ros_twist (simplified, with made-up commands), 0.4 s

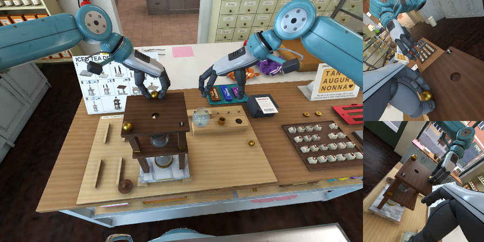R 466 -159 1122, 0 0 -100, 26 97 0, 90, tips 15 -7 124, 23 96 127, 7 100 125. L 503 39 1105, 0 -2 -100, -3 100 -2, 19, tips 16 -30 123, 23 -64 125, 6 -64 125. Base. Camera 119 -7 1439, 63 -6 -78, -10 -100 0

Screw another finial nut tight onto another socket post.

right_twist: {linear: {x: 0.000, y: 0.000, z: 0.000}, angular: {x: 0.00, y: 0.00, z: 0.00}}
right_gripper: {position: 0.090}
right_thumb: {thumb_x: 0.000, thumb_y: 0.000, thumb_z: 0.000}
right_index: {index_x: 0.000, index_y: 0.000, index_z: 0.000}
right_middle: {middle_x: 0.000, middle_y: 0.000, middle_z: 0.000}
left_twist: {linear: {x: 0.002, y: -0.003, z: 0.000}, angular: {x: -0.01, y: -0.02, z: -1.70}}
left_gripper: {position: 0.004}
left_thumb: {thumb_x: 0.000, thumb_y: 0.000, thumb_z: 0.000}
left_index: {index_x: 0.000, index_y: 0.000, index_z: 0.000}
left_middle: {middle_x: 0.000, middle_y: 0.000, middle_z: 0.000}
cmd_vel: {linear: {x: 0.000, y: 0.000}, angular: {z: 0.000}}
